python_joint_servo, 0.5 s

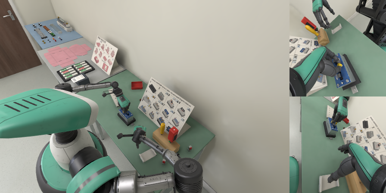R joints 99 38 -120 129 43 -43 62, 336 11 133, 1 0 -100, 62 78 1, 96, tips 15 -12 123, 21 106 124, 4 106 125, -13 107 122, -28 104 102. L joints 36 67 -46 96 104 -72 -75, 406 280 99, 0 2 -100, 0 100 2, 0, tips 12 -37 123, 17 -56 125, 7 -45 64, -10 -42 57, -21 -42 52. Torso joints 369. Base. Camera 26 -442 1036, 45 55 -70, 77 -64 -1
right.servo_j([1.726, 0.666, -2.086, 2.257, 0.744, -0.752, 1.081])
right.gripper.move(0.096)
right.move_thumb(0.015, -0.012, 0.123)
right.move_index(0.021, 0.106, 0.124)
right.move_middle(0.004, 0.106, 0.125)
right.move_ring(-0.013, 0.107, 0.122)
right.move_little(-0.028, 0.104, 0.102)
left.servo_j([0.631, 1.161, -0.804, 1.680, 1.820, -1.251, -1.303])
left.gripper.move(0.000)
left.move_thumb(0.012, -0.037, 0.123)
left.move_index(0.017, -0.056, 0.125)
left.move_middle(0.007, -0.045, 0.064)
left.move_ring(-0.010, -0.042, 0.057)
left.move_little(-0.021, -0.042, 0.052)
torso.move(0.369)
base.move(0.000, 0.000, 0.000)

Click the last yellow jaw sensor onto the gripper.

right.servo_j([1.727, 0.661, -2.086, 2.249, 0.752, -0.748, 1.076])
left.servo_j([0.620, 1.141, -0.813, 1.651, 1.808, -1.240, -1.325])
left.move_thumb(0.020, -0.065, 0.110)
left.move_index(0.022, -0.028, 0.111)
left.move_middle(0.007, -0.045, 0.063)
left.move_ring(-0.010, -0.043, 0.056)
left.move_little(-0.021, -0.041, 0.051)
